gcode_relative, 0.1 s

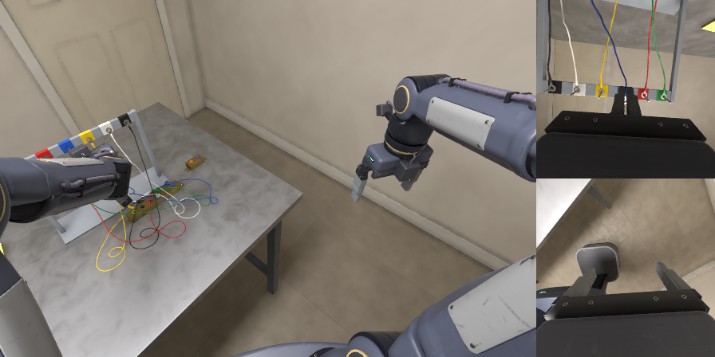R 366 -358 1069, 0 0 -100, 0 -100 0, 110. L 635 283 1066, 76 52 -39, -57 82 -1, 4. Camera 49 -21 1541, 65 -17 -74, -26 -97 0

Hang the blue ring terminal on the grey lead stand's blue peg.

T2 G91 G1 X5.3 Y2.9 Z-1.0 A0.0 B0.0 C0.0 S0.0
